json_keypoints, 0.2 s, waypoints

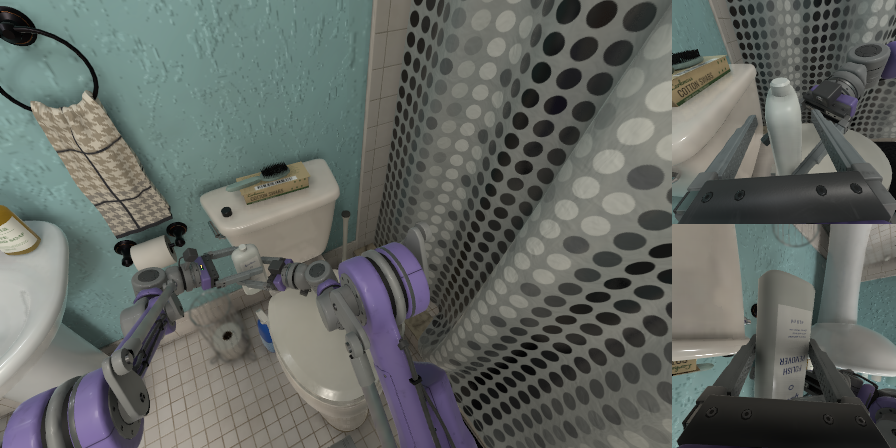R 589 -54 742, 70 65 -31, -68 73 0, 68. L 582 -71 794, 9 -96 -26, -100 -9 0, 80. Camera 33 -38 1467, 60 -32 -73, -47 -88 0
{"right": {"points": [504.7, -131.2, 779.1, 618.5, -86.0, 742.3, 558.8, -21.5, 742.0]}, "left": {"points": [571.4, 43.9, 826.0, 531.9, -75.8, 794.3, 631.5, -67.0, 794.6]}}

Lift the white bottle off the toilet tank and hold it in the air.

{"right": {"points": [504.6, -130.0, 780.0, 614.6, -80.3, 743.3, 561.2, -23.4, 743.0]}, "left": {"points": [571.1, 43.8, 826.2, 531.7, -75.9, 794.5, 631.3, -67.0, 794.7]}}
